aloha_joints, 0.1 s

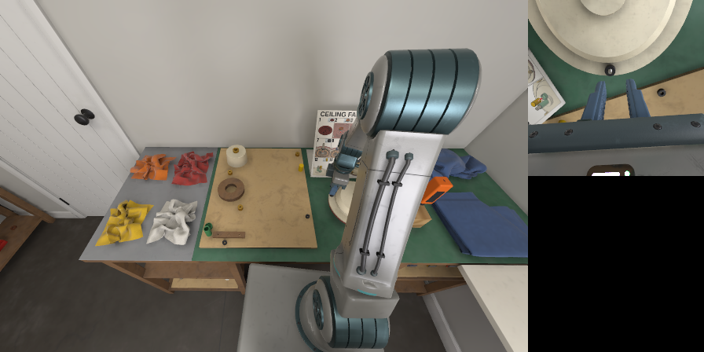R joints -6 23 -16 123 10 36 83, 467 -59 111, 0 0 -100, -98 19 0, 26. Torso joints 529. Base. Camera 0 158 716, 64 7 -77, 10 -99 0
[-0.096, 0.395, -0.281, 2.141, 0.181, 0.625, 1.448, 0.23, 0.529, 0.000, 0.000, 0.000]

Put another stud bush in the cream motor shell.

[-0.103, 0.364, -0.248, 2.194, 0.154, 0.596, 1.363, 0.27, 0.529, 0.000, 0.000, 0.000]
